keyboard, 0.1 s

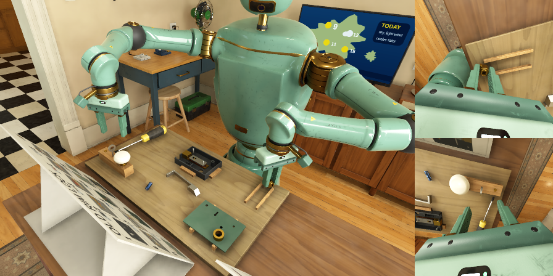R -274 423 655, 0 100 0, -97 0 25, 58. L 208 513 545, 1 100 0, -92 0 -40, 20. Base. Camera 551, 2 56 83, 100 -4 0

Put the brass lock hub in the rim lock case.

L> r5 x20
